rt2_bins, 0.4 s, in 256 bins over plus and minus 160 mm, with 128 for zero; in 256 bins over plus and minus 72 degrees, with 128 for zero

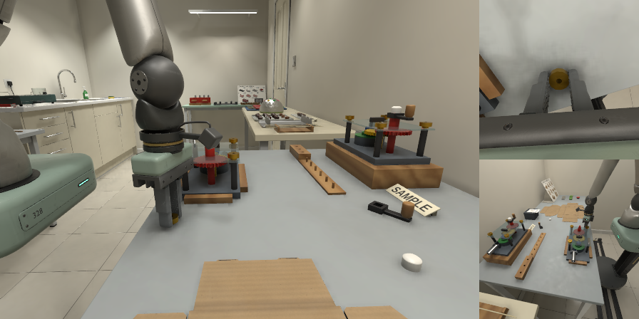R 351 -9 815, 0 0 -100, -32 -95 0, 22. Base. Camera 451 -409 1029, 5 96 -28, 100 -6 -1

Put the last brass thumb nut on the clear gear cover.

0 128 132 150 128 128 134 255 128 128 128
